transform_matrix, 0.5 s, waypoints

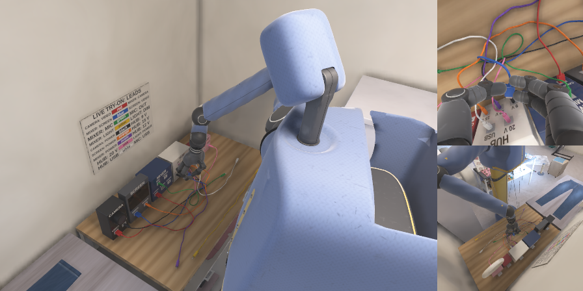R 519 -599 107, 17 0 -99, 68 73 12, 7, tips 0 -18 159, 15 7 162, -15 16 161. Base. Camera 96 514 1234, 19 -76 -61, -96 -28 4
matrix: -0.718 0.676 0.167 0.519 0.686 0.728 0.001 -0.599 -0.121 0.116 -0.986 0.107; gripper: 0.007; thumb: 0.000 -0.018 0.159; index: 0.015 0.007 0.162; middle: -0.015 0.016 0.161
base: 0.000 0.000 0.000

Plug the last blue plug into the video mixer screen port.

matrix: -0.908 0.361 0.212 0.561 0.387 0.917 0.094 -0.528 -0.160 0.168 -0.973 0.067; gripper: 0.000; thumb: 0.000 0.001 0.148; index: 0.015 -0.010 0.150; middle: -0.015 0.000 0.152
